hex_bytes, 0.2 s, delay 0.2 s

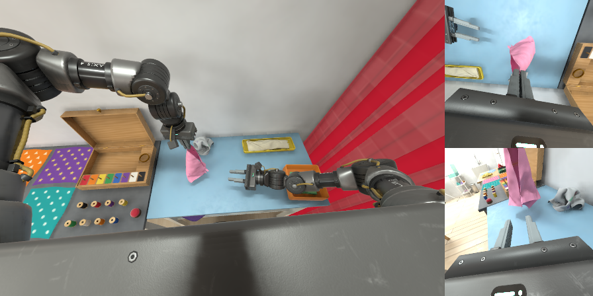R 44 681 281, -94 27 20, 20 0 98, 29. L -143 500 335, 9 100 1, -99 9 14, 2. Base. Head -5 57. Camera 836, 0 84 54, 100 0 0

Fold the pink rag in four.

800800800800800800BC78317D279780D7EE7D1F69800800800800800
